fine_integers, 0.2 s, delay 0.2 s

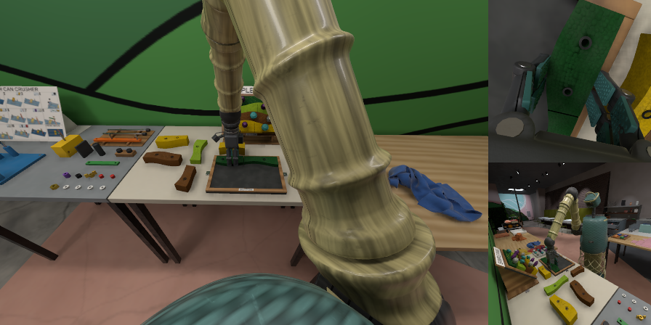R 685 -278 36, -1 0 -100, 87 -49 -1, 59. Base. Head -28 41. Camera 125 -40 535, 67 -35 -66, -47 -88 0
68544,-27754,3601,-27049,-15896,91,5876,0,0,0,-4877,7141

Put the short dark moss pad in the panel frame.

68562,-27776,3562,-27063,-15918,76,7393,-1,1,0,-4865,7138
